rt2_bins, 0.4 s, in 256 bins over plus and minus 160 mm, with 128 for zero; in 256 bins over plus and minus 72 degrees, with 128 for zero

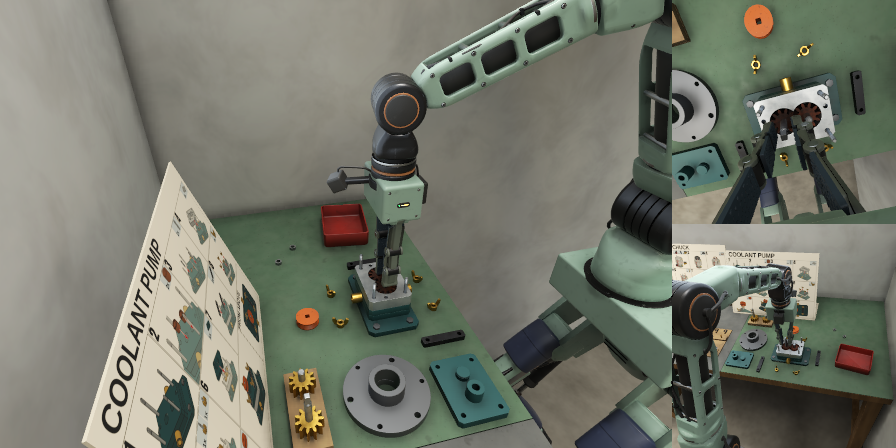R 489 -66 92, 0 0 -100, -1 -100 0, 22. Base. Camera 687 426 522, -19 -82 -54, -97 23 -2

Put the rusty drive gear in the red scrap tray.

0 128 128 128 128 128 128 255 128 128 128
